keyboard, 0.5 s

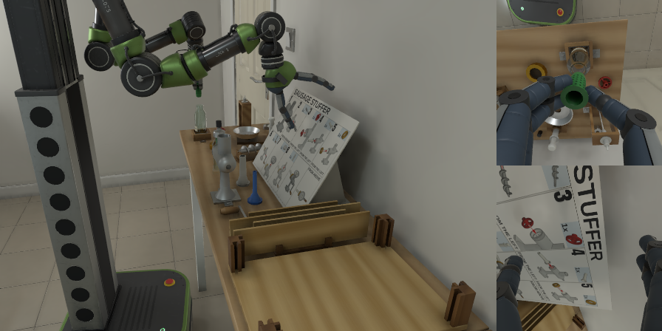R 165 280 1071, 72 69 6, 69 -72 6, 126, tips 0 -75 146, 12 74 147, -12 74 147. L -200 324 1562, 0 100 -2, -8 2 100, 12, tips 0 13 145, 12 -16 146, -12 -17 147. Base. Camera 545, 0 40 92, 100 1 0

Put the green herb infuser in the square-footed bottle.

L> f50 w2 k3 l1 x12 thumb 0 1 0 middle 0 1 -1
